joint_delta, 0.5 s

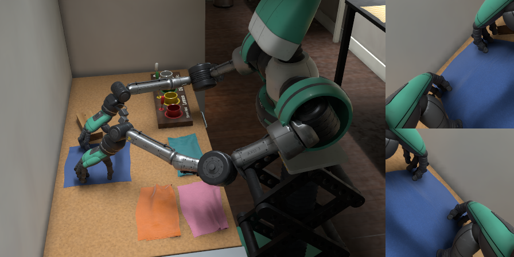R joints 57 32 -42 74 43 -61 11, 666 -206 814, 1 0 -100, 97 25 1, 69, tips 14 4 124, 21 83 125, 4 93 125, -13 83 122, -28 76 109. L joints 65 1 -52 57 24 -64 31, 666 -36 814, 1 0 -100, -97 23 -1, 67, tips 14 -6 124, 21 -83 125, 4 -93 125, -12 -81 122, -27 -83 111. Torso joints 221. Base. Camera 497 1131 1763, -11 -82 -56, -99 14 -1

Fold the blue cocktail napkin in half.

R501495498491501501497481t501508501i500497500m500498500r500499500l501508500 L501496500488503504496482t501492501i500507500m501501500r500509500l499492498 B500500500
